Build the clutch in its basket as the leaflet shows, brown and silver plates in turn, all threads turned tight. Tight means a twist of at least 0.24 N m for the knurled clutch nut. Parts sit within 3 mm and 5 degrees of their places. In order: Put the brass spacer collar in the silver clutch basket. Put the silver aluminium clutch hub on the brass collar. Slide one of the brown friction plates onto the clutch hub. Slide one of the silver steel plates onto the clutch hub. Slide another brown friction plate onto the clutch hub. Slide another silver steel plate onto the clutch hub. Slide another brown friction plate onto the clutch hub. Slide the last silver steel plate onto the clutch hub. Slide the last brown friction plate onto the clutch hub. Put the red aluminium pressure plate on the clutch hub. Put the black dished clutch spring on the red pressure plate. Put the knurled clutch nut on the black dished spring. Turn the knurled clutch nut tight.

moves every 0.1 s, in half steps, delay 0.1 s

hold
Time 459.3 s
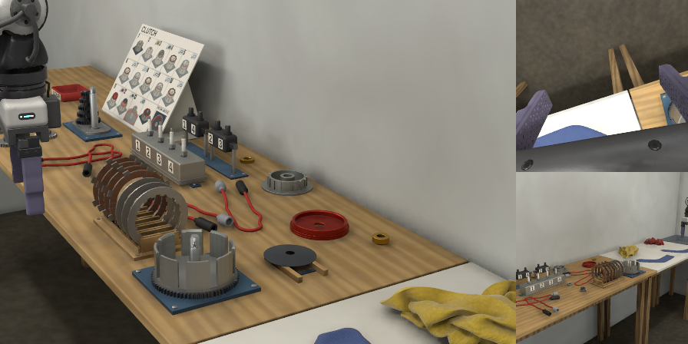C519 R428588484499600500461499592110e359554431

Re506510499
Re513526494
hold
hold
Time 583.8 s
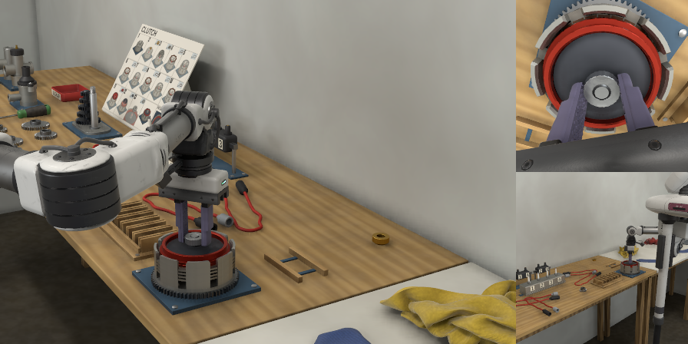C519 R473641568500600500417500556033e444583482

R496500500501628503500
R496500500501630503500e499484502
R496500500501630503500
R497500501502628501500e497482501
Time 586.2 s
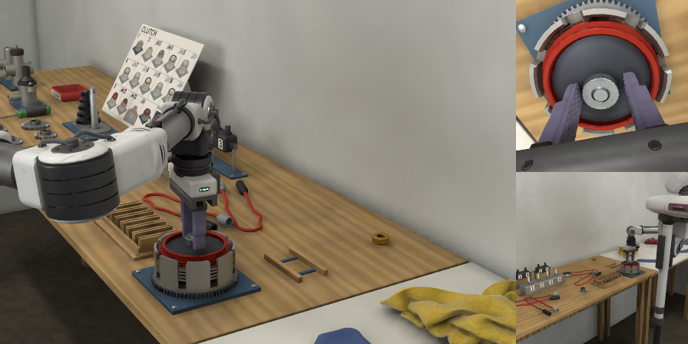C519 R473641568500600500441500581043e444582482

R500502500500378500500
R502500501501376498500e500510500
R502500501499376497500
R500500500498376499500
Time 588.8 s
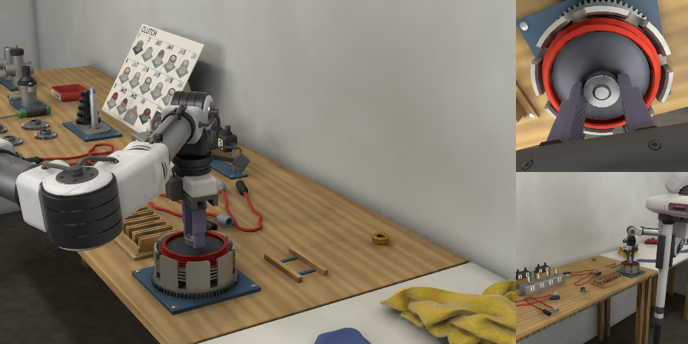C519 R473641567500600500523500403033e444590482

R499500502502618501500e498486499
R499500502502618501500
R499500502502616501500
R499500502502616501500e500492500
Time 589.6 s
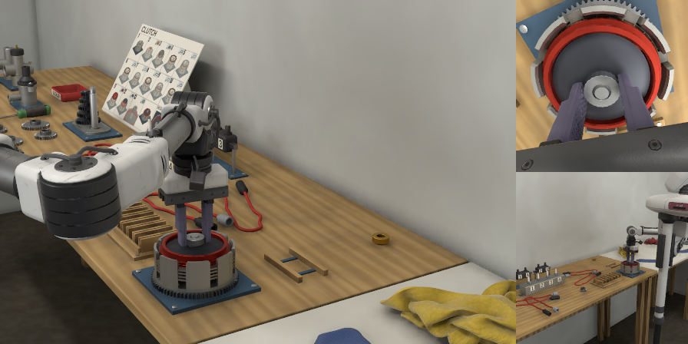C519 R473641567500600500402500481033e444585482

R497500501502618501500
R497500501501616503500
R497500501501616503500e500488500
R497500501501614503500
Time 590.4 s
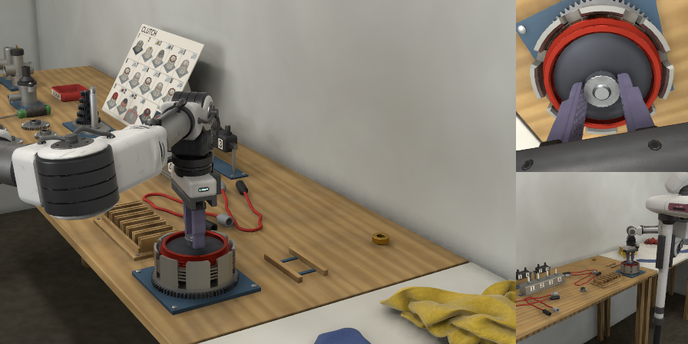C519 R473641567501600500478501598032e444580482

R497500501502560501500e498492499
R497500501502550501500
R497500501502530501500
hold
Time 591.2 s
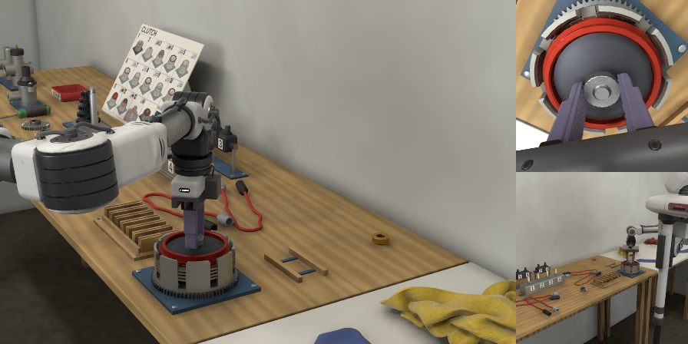C519 R473641567500600500522500597032e443578482

R497500501502520501500
R497500501502520501500e496490499
R497500501502520501500
R497500501502520501500
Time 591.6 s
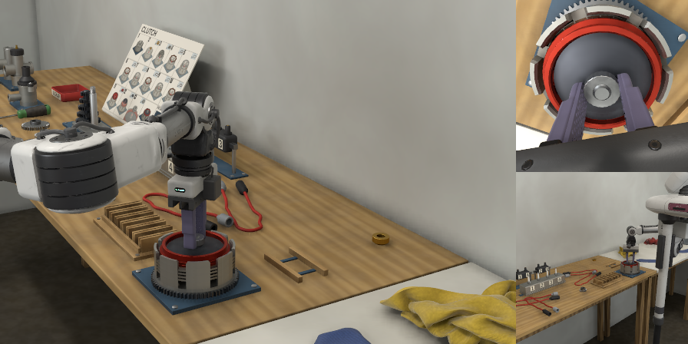C519 R473641567500600500536500593032e443577482

R497500501500520500500
R497500501500520500500
R497500501502520501500
R497500501501520503500
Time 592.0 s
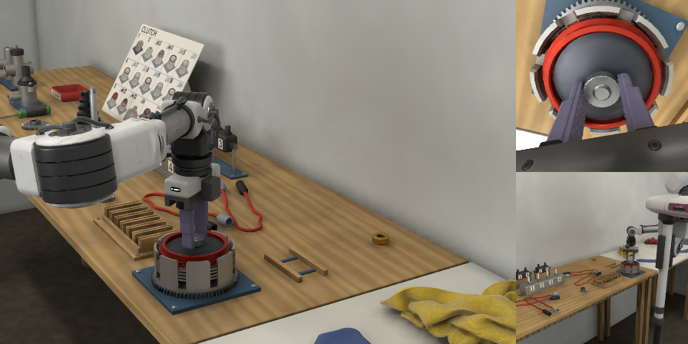C519 R473641567501600500546500589032e443577482

R497500501501520503500
R497500501500516500500
R497500501500512500500
R497500501500508500500
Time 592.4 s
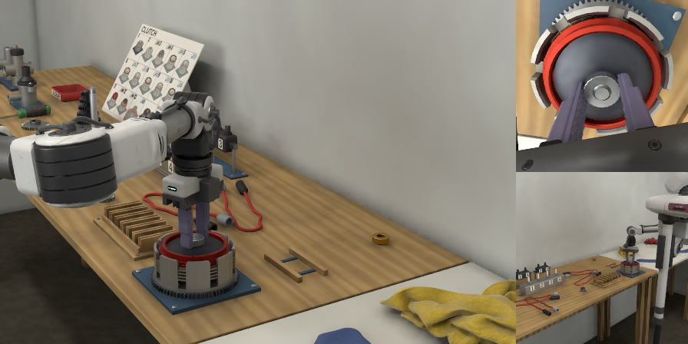C519 R473641567500600500558500582033e443576482

R497500501502508501500
R497500501502508501500
R497500501502508501500
R497500501499508502500
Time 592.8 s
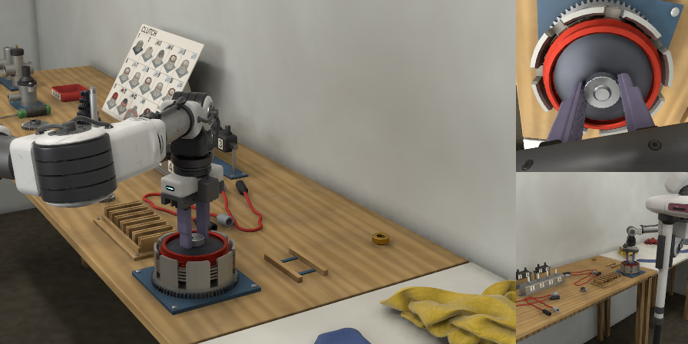C519 R473641567500600500562500579033e443576482

R497500501499508502500
R500500500500506500500
R500500500502506501500
R500500500502508501500
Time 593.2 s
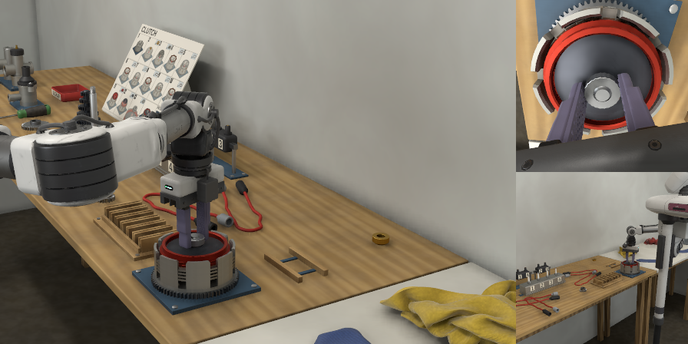C519 R473641568500600500565500576033e443576482

R500500500500510500500
R500500500500514500500
R500500500500518500500
R500500500500520500504
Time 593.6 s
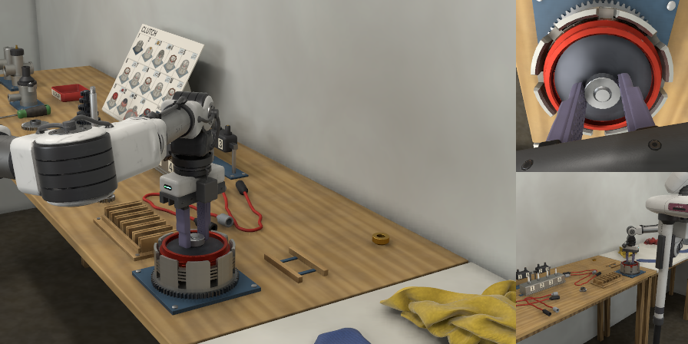C519 R473641568500600500570500571033e443576482

R500502500500520500500
R500502500500520500500e499490502
R500502500500522500500
R501500498500522500500
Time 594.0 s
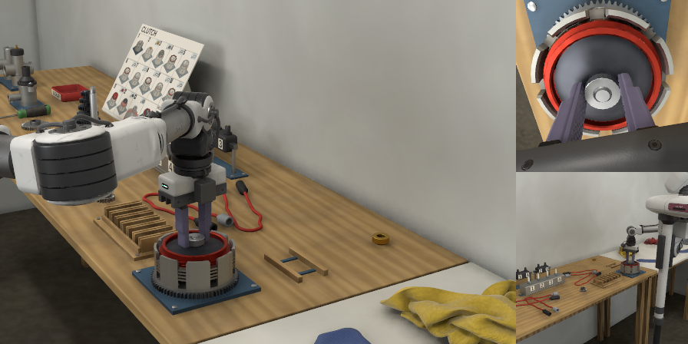C519 R473641568500600500579500561033e443575483

R499500497500520500500
R498500499500520500500
R498500499500520500500
R498500499500520500500
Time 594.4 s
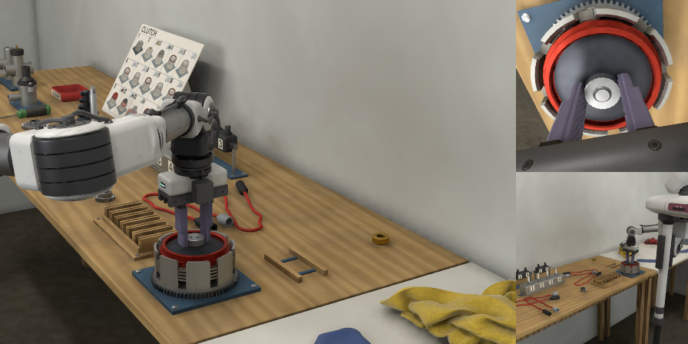C519 R473641568500600500587500549033e443574483

R499500497500520500500
R499500497500520500500
R499500497500520500500
R500500500500498500500
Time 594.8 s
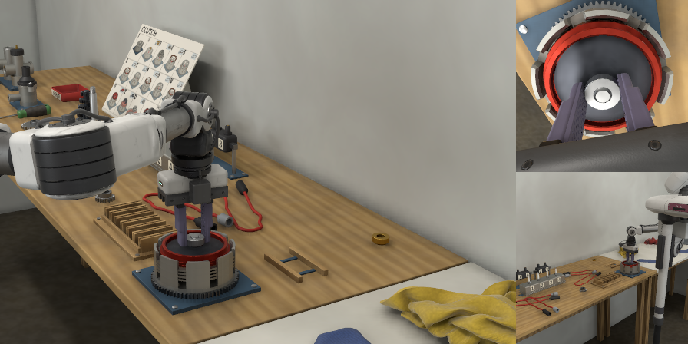C519 R473641568500600500592500538032e443574483

R500500500500490500500
hold
hold
hold
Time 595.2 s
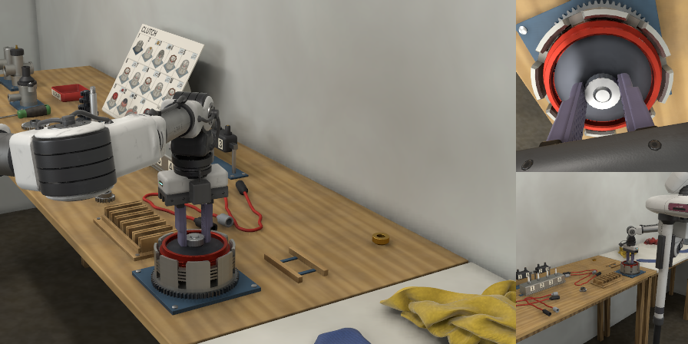C519 R473641568500600500592500540032e443575483

R500500500500500500490
R500500500500504500500
R500500500500508500500
R500500500500512500500
R500500500500514500500
R500500500500514500500
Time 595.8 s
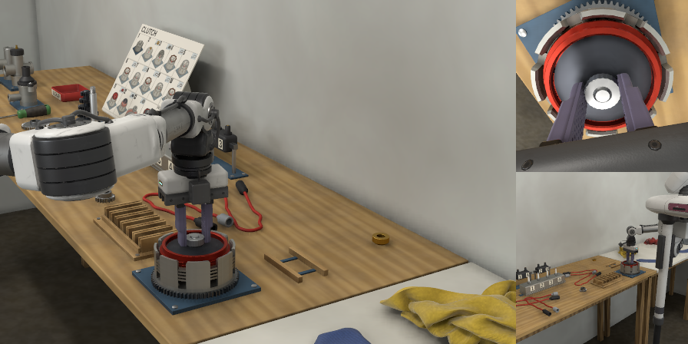C519 R473641568500600500594500535032e443574483

hold
R500500500500506500500
hold
hold
R500500500500504500530
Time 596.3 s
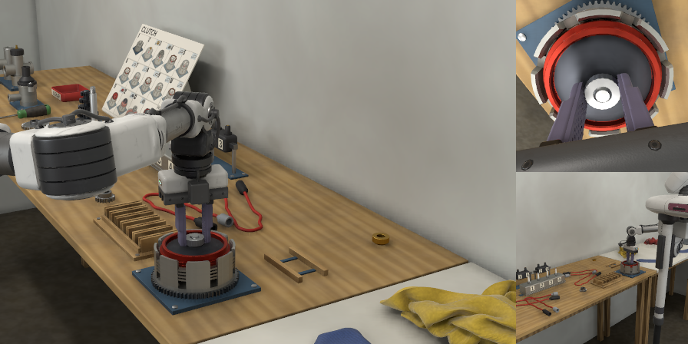C519 R473641568500600500595500531032e443574483

hold
hold
hold
hold
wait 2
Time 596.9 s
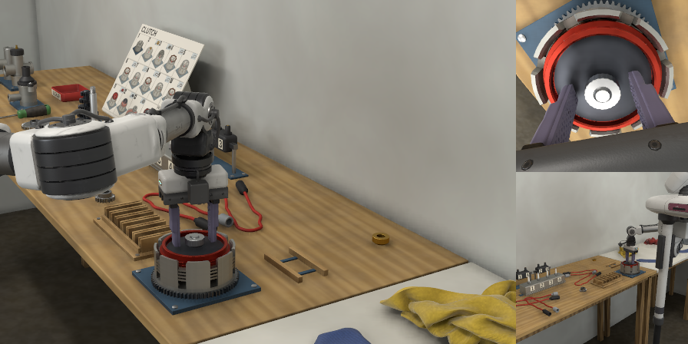C519 R473641568500600500595500531062e443574483

hold
R498488499
R498470499
R500448500e493472501
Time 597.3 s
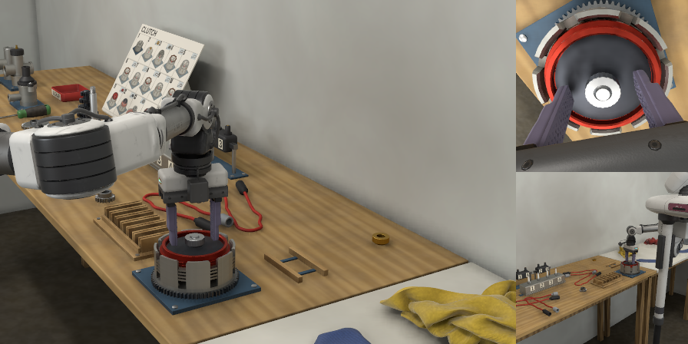C519 R473639568500600500595500530062e443574483

R500430500e489464500
R500426500e488460502
R500436500
R500458500
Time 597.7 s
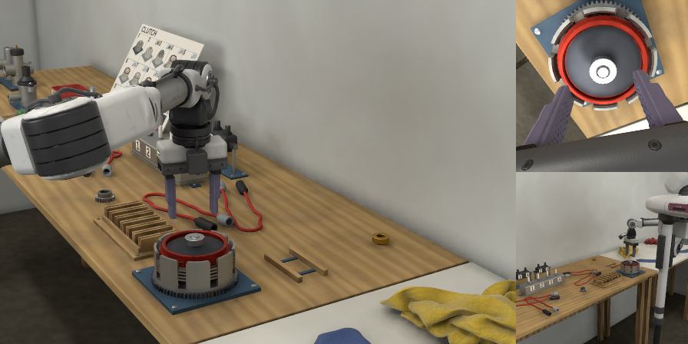C519 R473624568500600500595500530062e441566483

R500482500
hold
hold
hold
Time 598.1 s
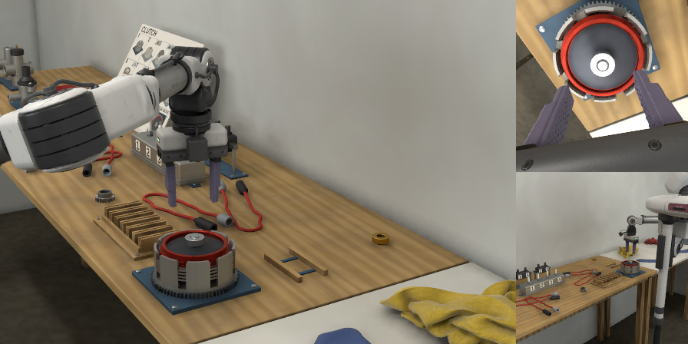C519 R473622568500600500595500530062e440565483

R500500500
hold
hold
hold
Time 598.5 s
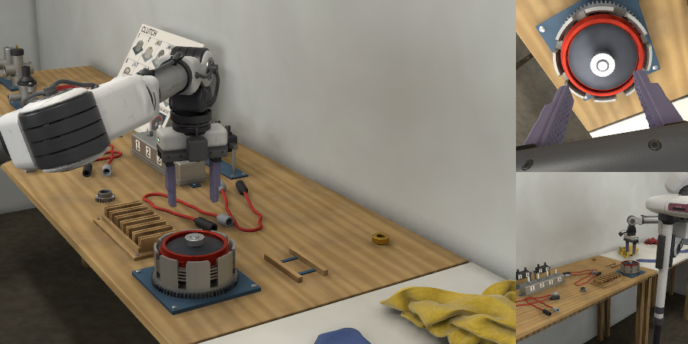C519 R473622568500600500595500530062e440565483

hold
hold
hold
hold
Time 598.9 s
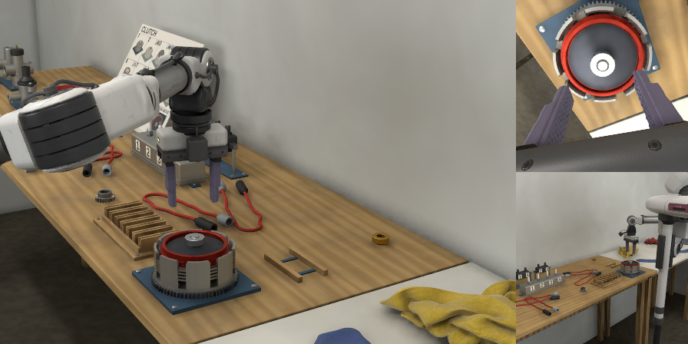C519 R473622568500600500595500530062e440565483

done
